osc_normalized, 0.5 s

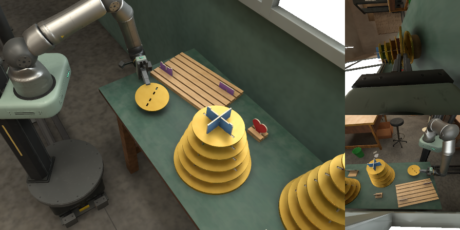R 487 101 66, 28 -94 -17, -5 16 -99, 5. Base. Camera 563 -940 1054, 2 65 -76, 100 -3 0

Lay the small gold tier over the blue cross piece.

[0.119, -0.237, 0.497, -0.035, -0.020, 0.213, 1.00, 0.000, 0.000, 0.000]
